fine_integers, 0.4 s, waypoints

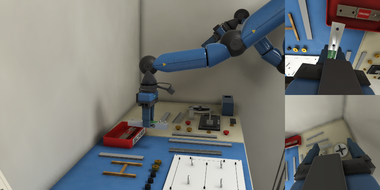R 520 -251 370, 75 -6 -66, -8 -100 0, 94. L 652 345 108, 0 0 -100, -4 -100 0, 29. Base. Camera 265 1574 497, 31 -93 -21, -95 -32 0
52027,-25125,36984,28324,-1125,12796,9400,65151,34550,10809,-31391,582,-51,2934,0,0,0

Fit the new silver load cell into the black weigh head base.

52048,-25004,36997,28321,-1115,12792,9400,64959,34086,12976,-31407,172,-38,0,-6,-1,3
